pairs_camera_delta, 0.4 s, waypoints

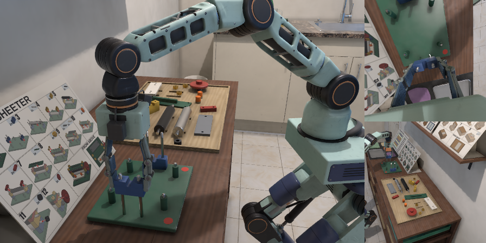R -119 131 711, 1 90 44, 98 8 -17, 67. Base. Camera 548, -1 -90 -44

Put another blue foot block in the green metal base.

position x=+0 y=+56 z=+28 rotation rx=-0.1 ry=+0.0 rz=+0.2 grip=-13 | base forward=+0 left=+0 turn_left=+0.0
